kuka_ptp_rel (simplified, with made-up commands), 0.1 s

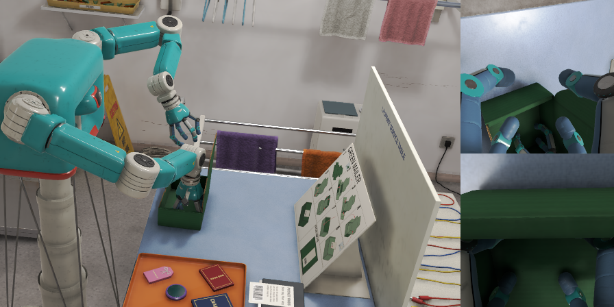R joints 69 22 -81 80 73 -76 -61, 446 -55 15, 0 0 -100, -67 74 0, 66, tips 0 -40 123, 40 0 123, 0 40 123, -40 0 124. L joints 83 60 -91 134 -130 74 140, 414 185 165, 50 -4 -86, 69 63 37, 58, tips 0 36 123, 36 0 123, 0 -36 123, -36 0 123. Torso joints 561. Base. Camera 574 -1538 1087, -1 87 -49, 99 6 9

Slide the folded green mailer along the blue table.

R: GRIP(64.8)
L: PTP_REL {A1 -0.01, A2 0.03, A3 0.00, A4 0.05, A5 -0.02, A6 0.00, A7 0.02}
L: GRIP(58.0)
